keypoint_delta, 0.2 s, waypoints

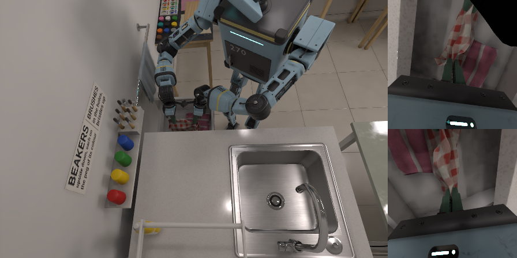R -242 1118 619, 3 94 -34, 0 -34 -94, 4. L -121 1117 611, -30 90 -32, 0 34 94, 4. Base. Camera 1975, -10 89 45, 99 11 0

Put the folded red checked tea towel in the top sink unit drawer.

R501506506498502503498498494 L500502501500499496500502504 B500500500
